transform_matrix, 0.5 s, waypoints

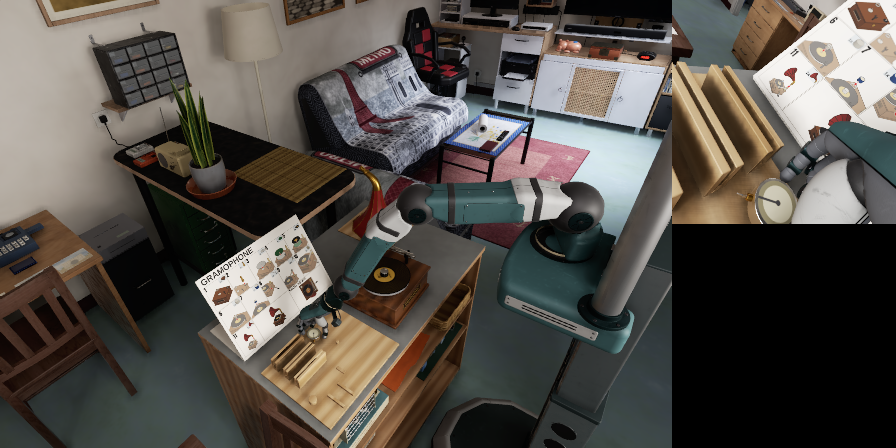R 625 320 33, -3 7 -100, 93 37 0, 37, tips 15 11 124, 15 82 125, 6 44 74. Base. Camera -7 891 1107, 52 -60 -60, -79 -61 -7
matrix: -0.371 0.928 -0.029 0.625 0.925 0.372 0.073 0.320 0.078 0.000 -0.997 0.033; gripper: 0.037; thumb: 0.015 0.011 0.124; index: 0.015 0.082 0.125; middle: 0.006 0.044 0.074
base: 0.000 0.000 0.000

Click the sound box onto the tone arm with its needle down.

matrix: -0.361 0.932 -0.030 0.625 0.928 0.363 0.082 0.320 0.087 0.002 -0.996 0.033; gripper: 0.025; thumb: 0.015 0.019 0.124; index: 0.015 0.073 0.125; middle: 0.005 0.044 0.074
